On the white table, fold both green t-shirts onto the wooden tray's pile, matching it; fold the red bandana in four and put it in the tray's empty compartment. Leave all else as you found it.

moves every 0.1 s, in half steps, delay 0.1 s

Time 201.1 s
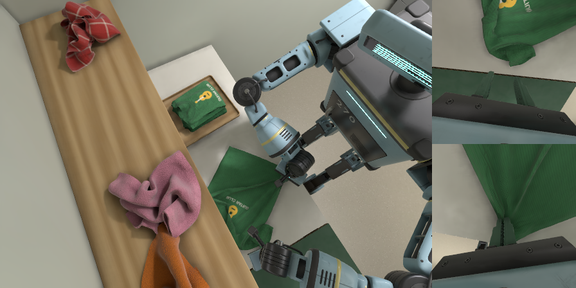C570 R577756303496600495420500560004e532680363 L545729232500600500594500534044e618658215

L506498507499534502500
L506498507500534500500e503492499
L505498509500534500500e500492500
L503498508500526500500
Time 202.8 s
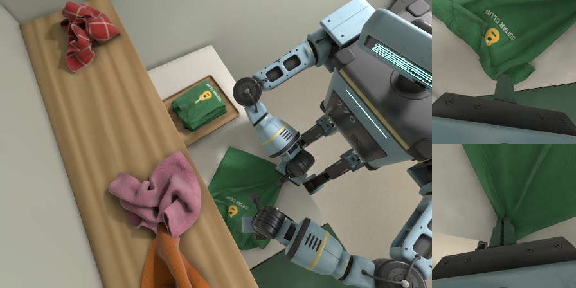C570 R577756303496600495420500560004e532680363 L536731254491599493600509500000e608659223

L462524573494490513500
L462524573495490511500e455510554
L461526574495490511500
L462528573495490511500
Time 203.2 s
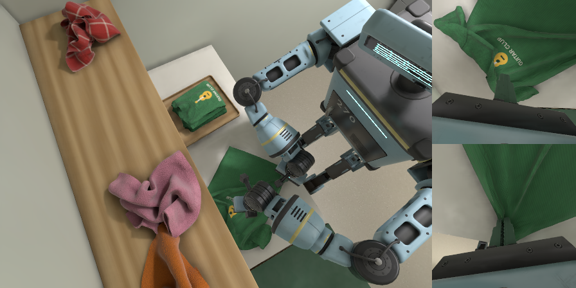C570 R577756303496600495420500560004e532680363 L528736270483598488598518508000e598662233

L463536569496492509500
L465542561496492509500
L469556547498494508500
L477568531499496506500
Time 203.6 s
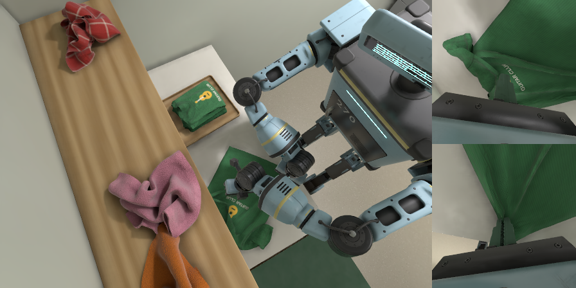C570 R577756303496600495420500560004e532680363 L520744284477596484596525513000e590668248

L487560514
L494544504
L498522499
L500508500
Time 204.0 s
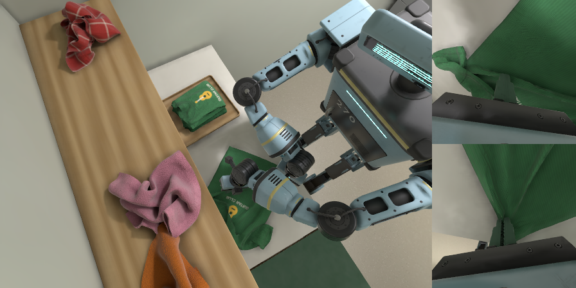C570 R577756303496600495420500560004e532680363 L516756288475595483595527515000e588675256

hold
hold
R502500501 L496500489499500502500
R505500504501502498500 L490502480
R508500506 L485502471496500503500
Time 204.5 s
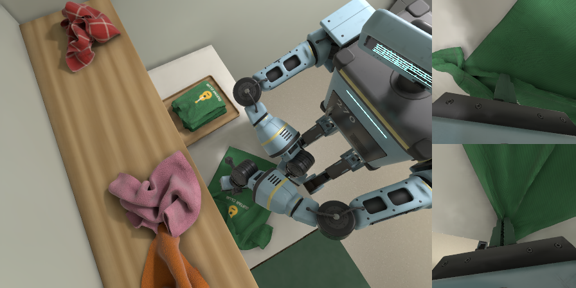C570 R577756303496600495420500560004e532680363 L516757288475595483595528515000e588676256

R507500508503500499500 L484502468496500503500
R509500509 L484500464496500503500
R510500507501500498500 L484500464498500504500
R510500507501500498500 L482500463498500504500
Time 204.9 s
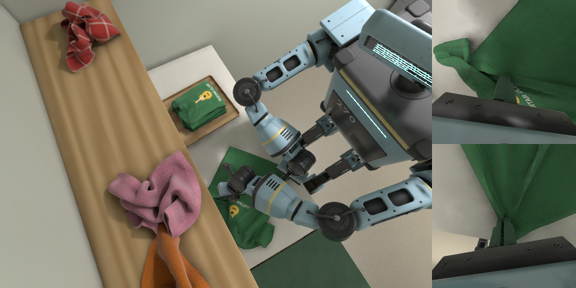C570 R578756305496600496420500560004e532681363 L513757281473594481594530514000e589676255

R507500508 L482502463496500503500
R507500508503500499500 L484502464497500505500
R507502508504502497500 L485502462497500505500
R510500507 L484502459
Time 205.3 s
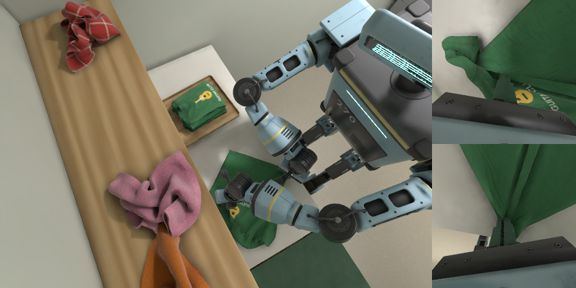C570 R580756306497600497420500560004e532681364 L509757274470593479594533513000e589676254

R510500507 L483502461498500504500
R507500508501500498500 L486500465499500506500
R507500508 L487502463499500506500
R506500507 L485502462499500506500
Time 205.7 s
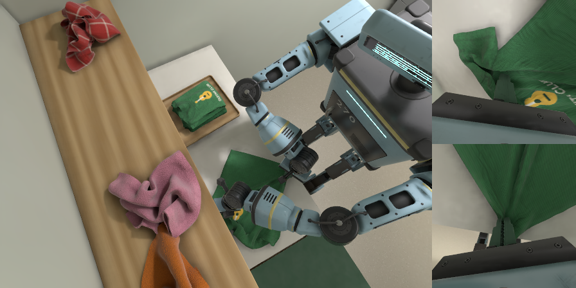C570 R582757308499600498421500561004e532682364 L506757265468592478592536513000e590677252

R507500508503500499500 L485502462499500506500
R507500508 L485502462501500507500
R508500506 L485500462
R507502508 L486502460500502504500
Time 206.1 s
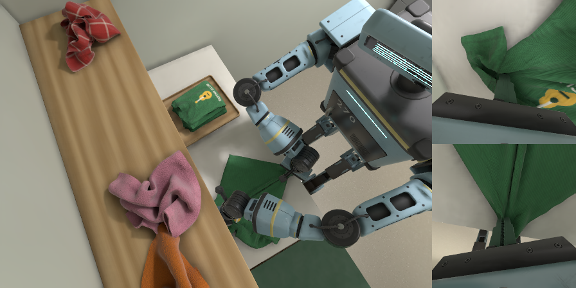C570 R583756309499600499421500561004e532682364 L503757258463591479591540513000e591677250

R507500508501500498500 L487502463501502507500
R507500508 L487502461501500507500
R508500506503500499500 L488502459499500506500
R506500505 L490502469500500504500
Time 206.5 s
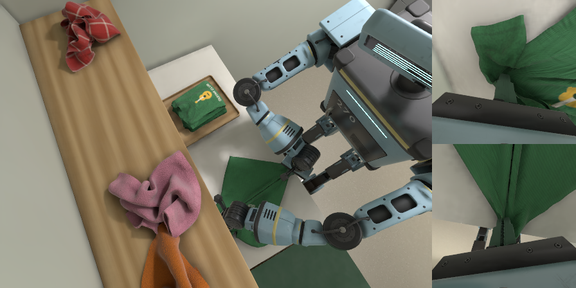C570 R584756311499600499421500561004e532683365 L500757250460589480589543513000e592678249

R503500504501500498500 L493502481500500504500
L495502491
hold
hold
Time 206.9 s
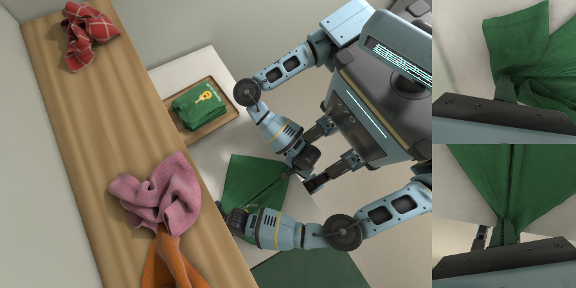C570 R585757312500600500421500561004e532683365 L499757245457588480588546512000e593679248

hold
hold
L502480501501500498540
L504456502501500498540
L510432502502500496540
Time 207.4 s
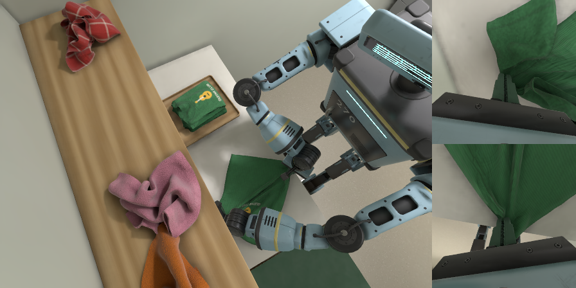C570 R585757312500600500421500561004e532683365 L499754245458589481588545513011e593678247

L524424505503500493500
L541424502502502490500
L557434500504504486500
L569442499505504485500
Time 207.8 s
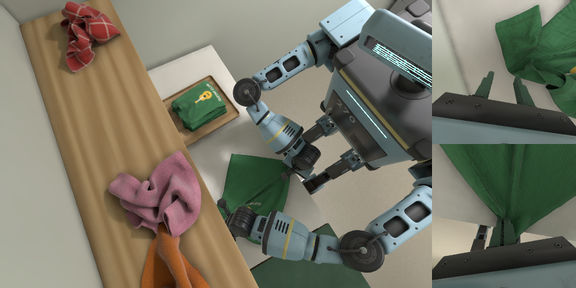C570 R585757312500600500421500561004e532683365 L505739246462591482591540513043e596668237

L573448499507504486500
L577454501508504484500
L581454503507504481500
L581454507508504479500e537460464
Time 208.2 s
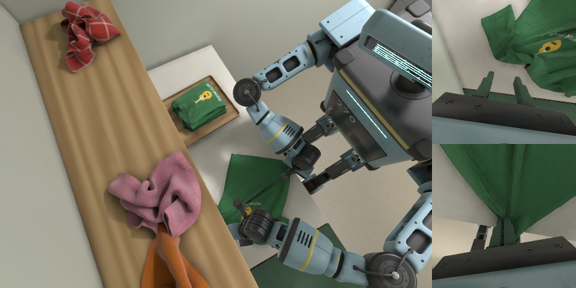C570 R585757311500600500421500561004e532683365 L519729245470595487594531512043e605659225

L578454512508504479500
L577454519508504479500
L578454523510504478500
L579454524510504478500
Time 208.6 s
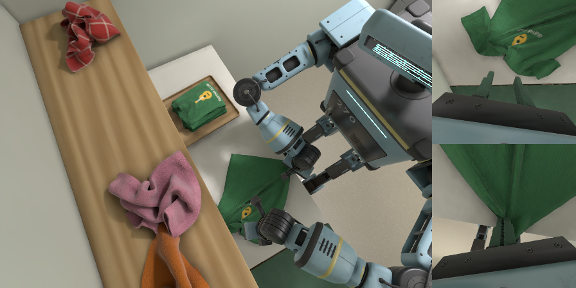C570 R585757312500600500421500561004e532683365 L538718248485599493598515510043e612652218

L577456525509504480500
L560468522506502483500
L541478517504502486500
L522490510
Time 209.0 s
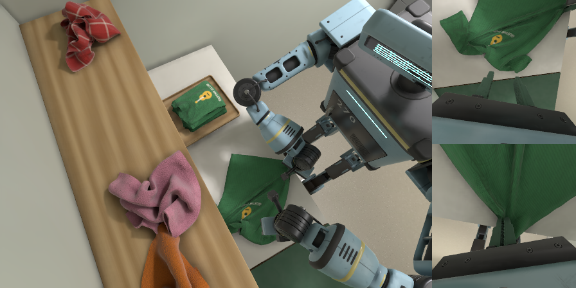C570 R585757311500600500421500561004e532683365 L552710253498600499600502509043e618647214

L507496503
hold
hold
L509518495501508498497
L519540491501516498500
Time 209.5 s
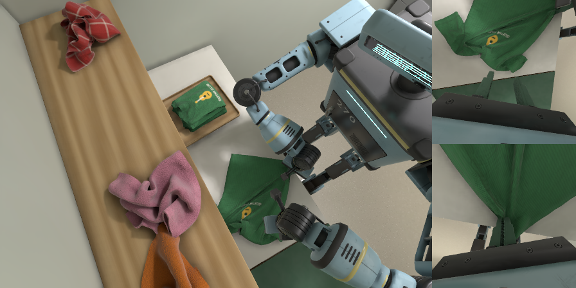C570 R585757311500600500421500561004e532683365 L554709254500600500600500508043e619647214

L528560487502524501500
L531570486502530501500e525526485
L531578486500532500500
L526578486500532500500
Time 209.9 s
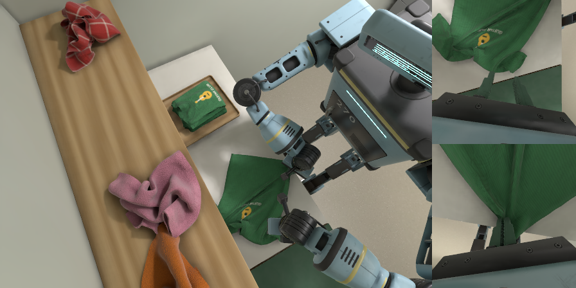C570 R585757311500600500421500561004e532683365 L559721251501600501600499492040e623652211

L525582490500530500500
L524582491500526500500
L520582494500524500500
L516580494500520500500
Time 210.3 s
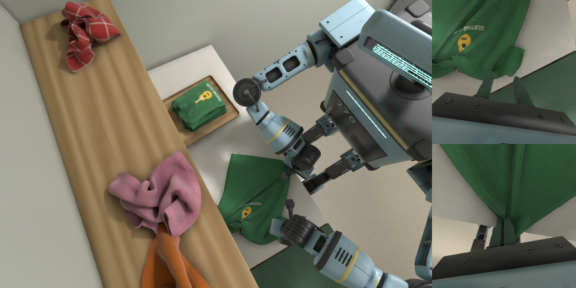C570 R585757311500600500421500561004e532683365 L564738249501600500595499470040e626660210

L511564496499514502500
L508544497499510502500
L504520500
L502508501500502500500
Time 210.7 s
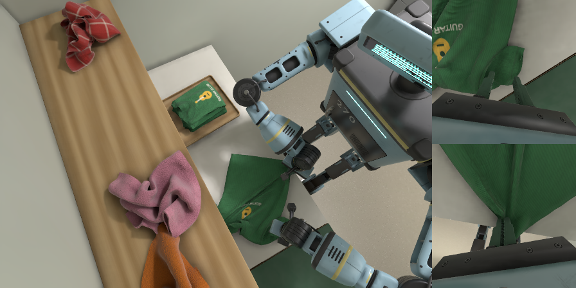C570 R585757311500600500421500561004e532683365 L567752248501600500591499459040e627667211

hold
hold
L501506498
L503514499e499500502
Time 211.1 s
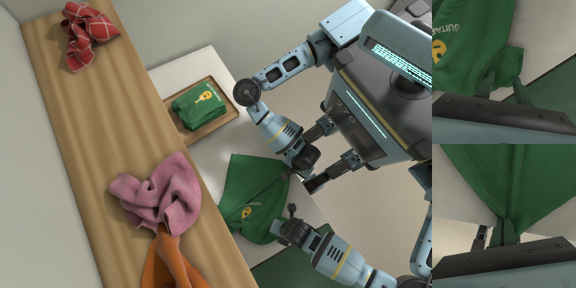C570 R585757311500600500421500561004e532683365 L567753248501600500591499458040e627667211

L503518499
L503516499502500501500
L503512499
hold
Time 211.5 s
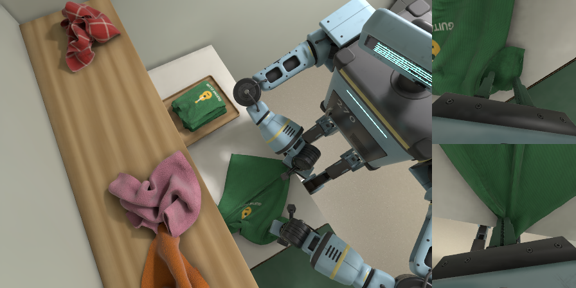C570 R585757312500600500421500561004e533683365 L568756248500600501591500458040e627668211

L500500500
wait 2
L500502500
L500506500
L500508500
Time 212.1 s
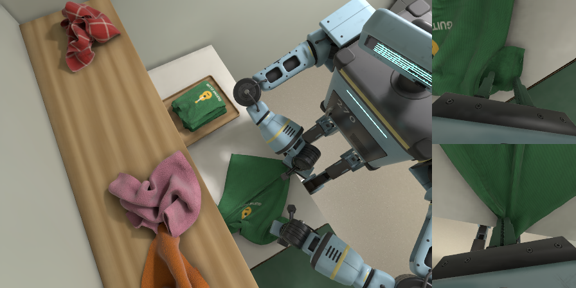C570 R585757311500600500421500561004e533683365 L568757248500600501591500458040e627669211

L500506500
L500506500
L500506500
L500508500
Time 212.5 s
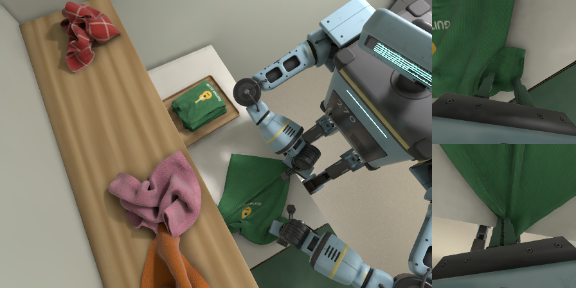C570 R585757311500600500421500561004e533683365 L568758248500600501591500458040e627669211

hold
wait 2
L500506500500500500491
hold
L500506500500500500491
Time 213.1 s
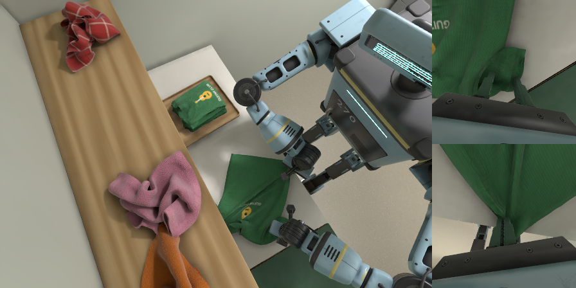C570 R585757312500600500421500561004e533683365 L568758248500600500591500458035e627670212

hold
L503506499500500500491
hold
L503506499500500500492
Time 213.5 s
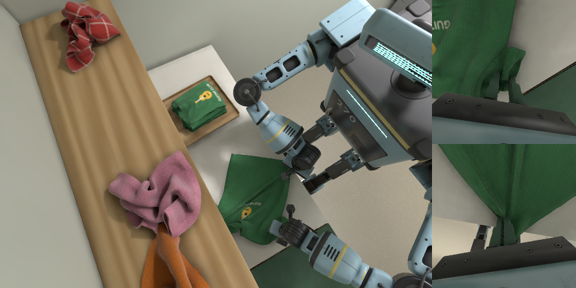C570 R585757312500600500421500561004e533683365 L568758248500600500591500458018e627670212

hold
L501506498500500500496
hold
L501506498500500500497
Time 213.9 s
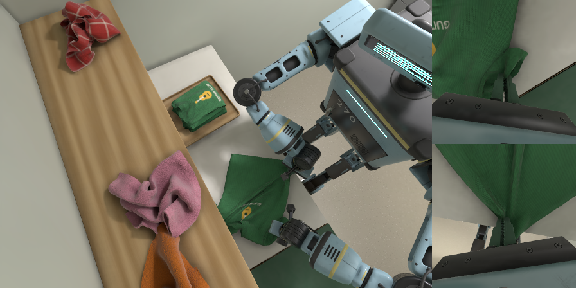C570 R585757312500600500421500561004e533683365 L568758248500600500591500458005e627670212

hold
hold
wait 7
R495488502500498500500 L501486503500498500500
R489476506500494500500 L500464504500496500500
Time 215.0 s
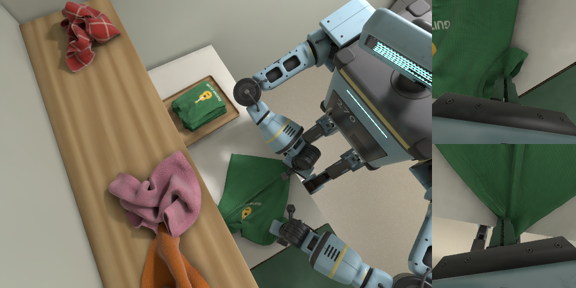C570 R585757312500600500421500561004e533683365 L568758248500600500591500458004e627670212

R485464508500492500500 L495442506500494500500
R483456512500492500500 L495430511500494500500
R478452514502490501500e480458515 L494422513500494500500
R477452516502488501500e479456517 L495422511501492498500
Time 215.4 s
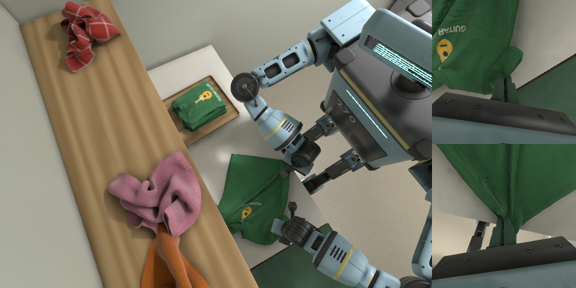C570 R582749313500600500418500557004e530678367 L567747249500600500592500461004e628665210

R477450516501488498500 L495422511501490498500
R476448518501488498500 L495422515501488498500
R474446519501486498500 L499422517500486496500
R472446522503482499500 L502424519503484495500e492460503
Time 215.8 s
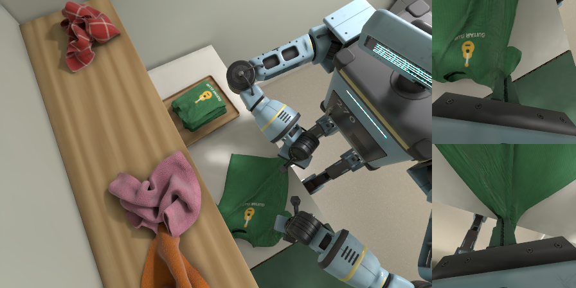C570 R577738317500600500413500549004e525669372 L566730252500600501595500468004e627657209

R471446524503482499500 L504426520503484495500
R469446523501482498500 L508424521503482493500
R468446525502480496500 L509426524503480493500
R468444527502478496500 L509426524503480493500
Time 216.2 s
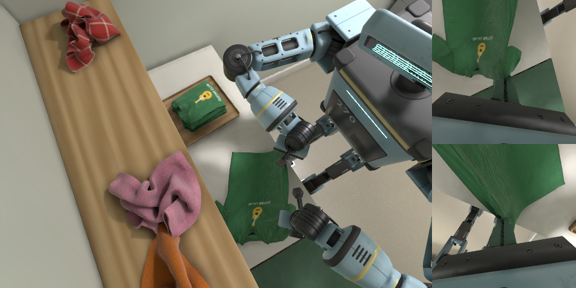C570 R571727321501600501407501538004e522660380 L567714256504600502598497480004e626649210

R469444528502478496500 L512428526504480491500
R472444527502478496500e495458544 L514426526504480491500e492460507
R473442529504478495500 L513426528502478490500
R475440530503476495500 L514426531502478490500
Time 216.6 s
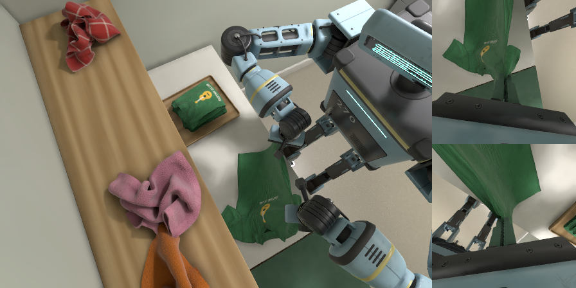C570 R565715327504600503403503523004e520652390 L569698262509599506600492495004e625642211

R479440530503476495500 L514428531502478490500
R483440532502476496500 L516428532502478490500
R486440531502478496500 L518430533502478490500
R486440531501478494500 L520432534502480490500e495458515
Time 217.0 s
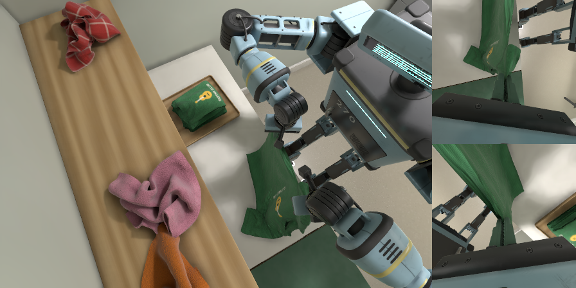C570 R560701334507600505400507505004e520645400 L573682269514599510598485511004e623634214

R487440532501478494500 L521432534501480489500
R488442530501478494500 L522432537500480491500
R489444528503478495500 L524438538500482491500
R489442528503478495500 L526436539500484491500
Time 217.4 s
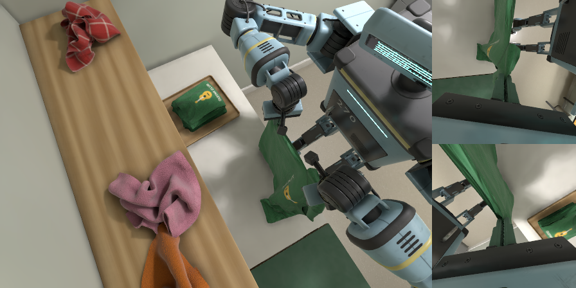C570 R557689340510599506401511489003e522640408 L577668276519597513594478526004e622625217

R491442529501478494500 L528438540501484489500
R491442529500480496500e510476527 L531440543500482491500e501458521
R491442529500480496500e509476522 L532442544500482491500e506456520
R494442528503480495500e507482519 L532442544500484491500
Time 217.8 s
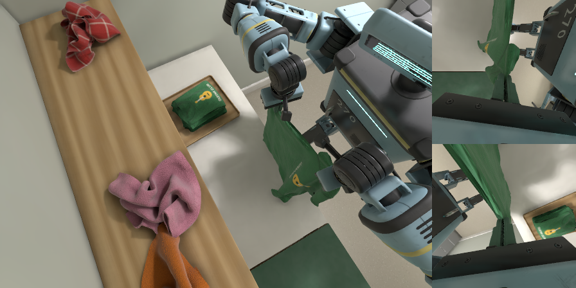C570 R555676346513599508405515474003e524636414 L583654285523596515589473537004e622617221

R494444528503480495500e508482517 L534442545500484491500
R492446527501480494500e511474519 L532446544500484491500
R494456522500484496500e511472519 L528458535501488494500
R497472516501490498500e510478511 L519472525501492494500e506486507
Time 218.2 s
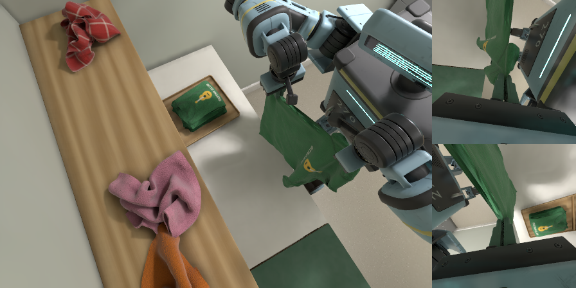C570 R554663352516598511410519460003e526631418 L590642295526595518582468548004e622608227

R499486506500494500500e506486505 L510484511
L504498502501498498500
L500498500
R500500500
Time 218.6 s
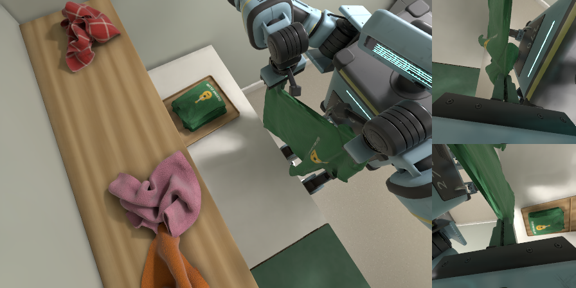C570 R553659354517598511413520456003e527628420 L593638298528594520579466551004e623606228

hold
hold
hold
hold
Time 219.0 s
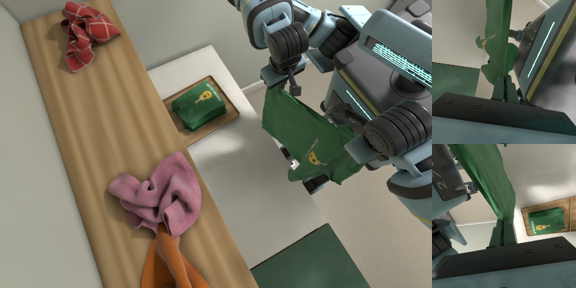C570 R553659354517598511413520456003e527628420 L593638298528594520579466551004e623606228

hold
hold
hold
hold
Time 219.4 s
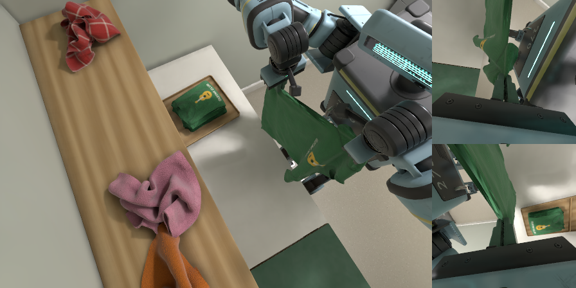C570 R553659354517598511413520456003e527628420 L593638298528594520579466551004e623606228

hold
hold
hold
hold
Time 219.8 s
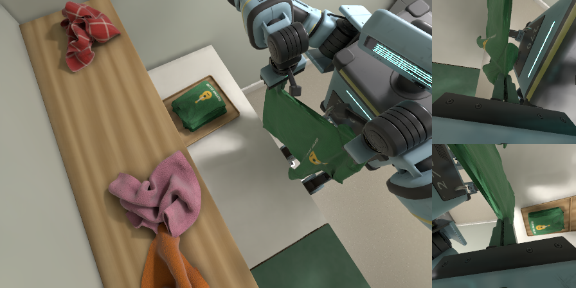C570 R553659354517598512413520456003e527628420 L593638298528594520579466551004e623606228

hold
hold
hold
hold
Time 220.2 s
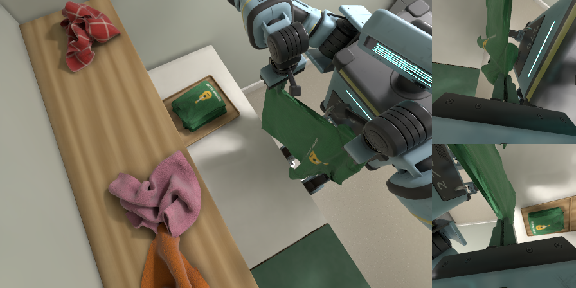C570 R553659354517598512413520456003e527628420 L593638298528594520579466551004e623606228

hold
hold
hold
hold
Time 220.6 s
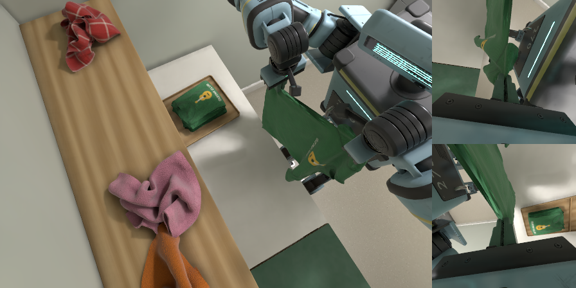C570 R553659354517598511413520456003e527628420 L593638298528594520579466551004e623606228

hold
hold
hold
hold
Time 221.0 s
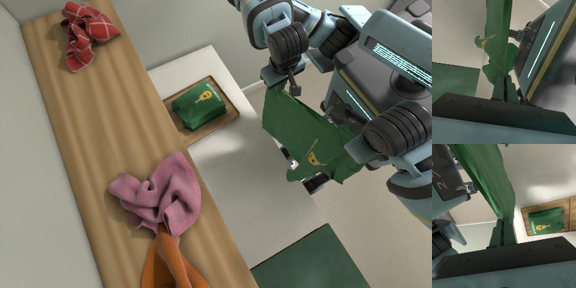C570 R553659354517598511413520456003e527628420 L593638298528594520579466551004e623606228

hold
hold
hold
hold
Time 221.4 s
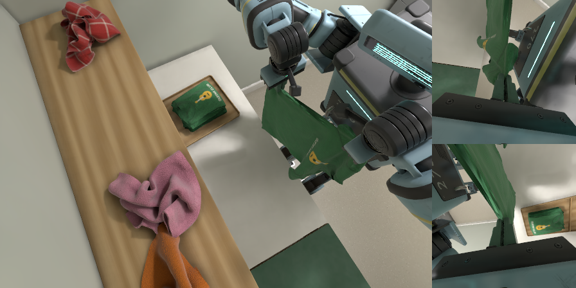C570 R553659354517598511413520456003e527628420 L593638298528594520579466551004e623606228

hold
hold
hold
hold
